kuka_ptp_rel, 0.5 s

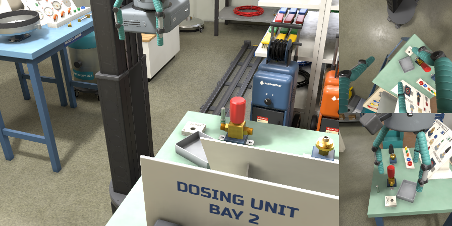R joints 63 6 10 101 -23 82 -85, 246 -434 311, 0 0 -100, 13 99 0, 122. Torso joints 853. Camera 694 -1343 654, -35 80 -50, 93 37 -5

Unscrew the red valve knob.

PTP_REL {A1 -13.88, A2 9.03, A3 4.70, A4 -4.15, A5 0.38, A6 -1.18, A7 54.58}
GRIP(107.3)
